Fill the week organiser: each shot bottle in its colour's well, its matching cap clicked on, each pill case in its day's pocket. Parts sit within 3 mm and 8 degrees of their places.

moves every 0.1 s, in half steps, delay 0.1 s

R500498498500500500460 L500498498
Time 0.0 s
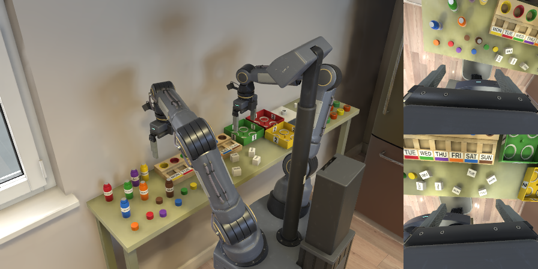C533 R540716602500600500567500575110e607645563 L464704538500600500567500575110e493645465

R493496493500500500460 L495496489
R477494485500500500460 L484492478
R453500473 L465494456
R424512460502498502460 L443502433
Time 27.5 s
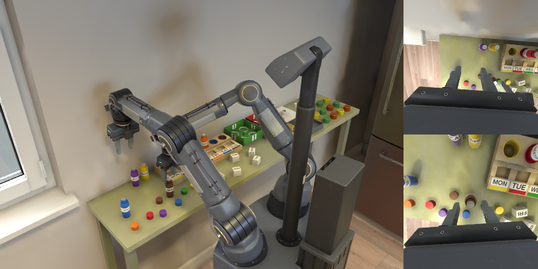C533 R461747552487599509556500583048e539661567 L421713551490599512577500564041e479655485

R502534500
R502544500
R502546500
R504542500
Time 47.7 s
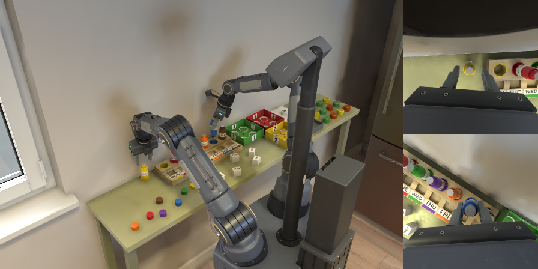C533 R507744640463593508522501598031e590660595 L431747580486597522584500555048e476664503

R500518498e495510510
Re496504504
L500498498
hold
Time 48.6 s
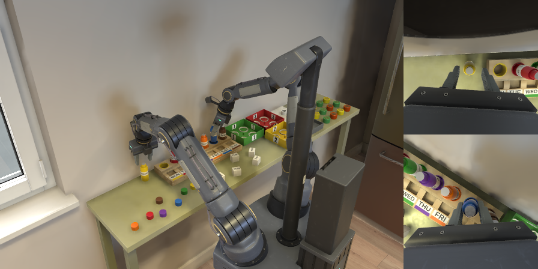C533 R507750640463593508522500598031e589662598 L431747580486597522584500555048e476664503

hold
hold
R502508498 L500510498
R502518498 L500526498
R502526498 L500542496
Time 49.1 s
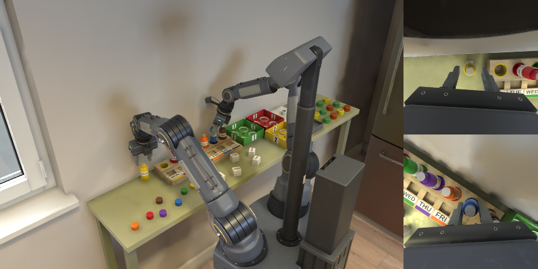C533 R507750639463593508522500598031e589662598 L431748580486597522584500555048e476664503

R502526498 L500548496
R502520498 L500544498
R500512500502500500510 L500536498500498502480
R500504498 L500524496
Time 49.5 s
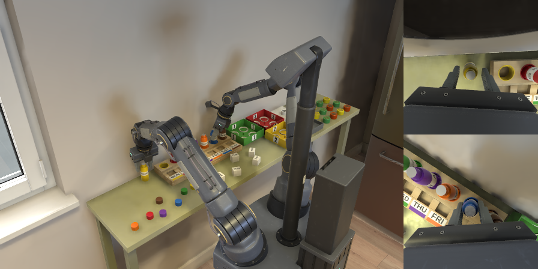C533 R507756640463593508522500598031e588664600 L431758580486597522584500555048e474667506

L500512498500500500500
L500504498
R500498498
hold
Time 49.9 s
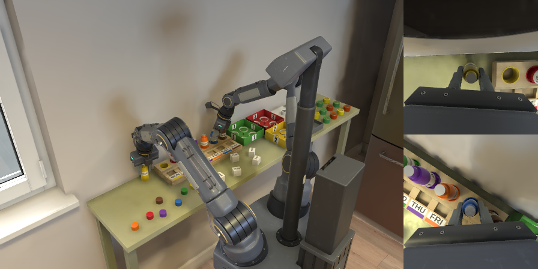C533 R507756639463593508522500598031e588664600 L431760580486597522583500555032e474668506

hold
hold
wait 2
R500484498 L500488498
R502468498 L502472500
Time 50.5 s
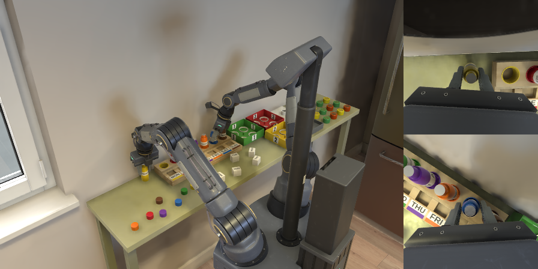C533 R507756640463593508522500598041e588664599 L431760580486597521583500555032e474668506

R502442496500500498500 L511446505
R507426493499500494500 L529432513
R516418484497500490500 L553438530500502500500
R529422475497500488500 L576460544
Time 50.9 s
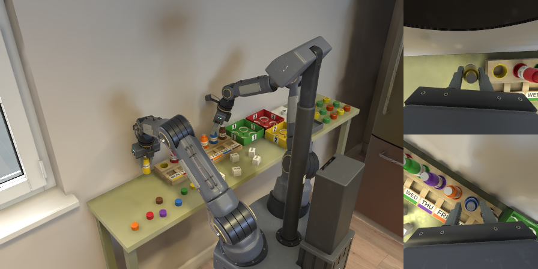C533 R508744639466594508522500598041e589661596 L434750582486597522583500555031e477665505

R540436466498500486500 L583482551500502500500
R542452462497500488500 L574496544
R533474469 L549512527
R520492482498500496500 L521518510
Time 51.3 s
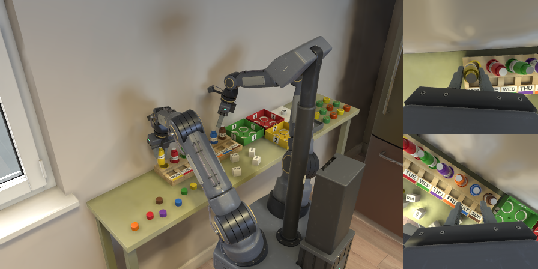C533 R515732633474596506522500598041e593655588 L450747592486597522584500554031e484663510

R509500491 L506516501
R503500494
hold
hold
